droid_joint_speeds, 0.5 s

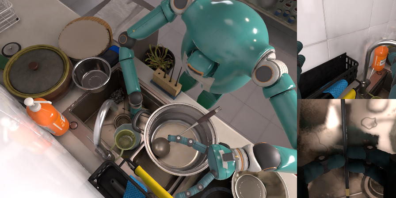R joints 62 36 -79 83 59 -67 35, 417 -122 -1, -2 0 -100, 86 51 -1, 1, tips 0 -10 129, 12 8 130, -12 8 130. L joints 47 78 -1 112 -96 35 -84, 577 260 651, 82 -57 -7, -57 -82 -3, 126, tips 0 75 145, 12 -74 147, -12 -74 147. Torso joints 458. Base. Camera 701 257 1228, -30 -30 -91, -76 64 4

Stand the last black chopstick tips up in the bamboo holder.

[0.03, 0.04, 0.03, 0.09, 0.02, -0.06, 0.03, 1.00, 0.000, 0.000, 0.000, 0.000, 0.000, 0.000, 0.000, 0.000, 0.000, 0.00, 0.00, 0.00, 0.00, 0.00, 0.00, 0.00, 0.00, 0.000, 0.000, 0.000, 0.000, 0.000, 0.000, 0.000, 0.000, 0.000, 0.000, 0.000, 0.000, 0.000]
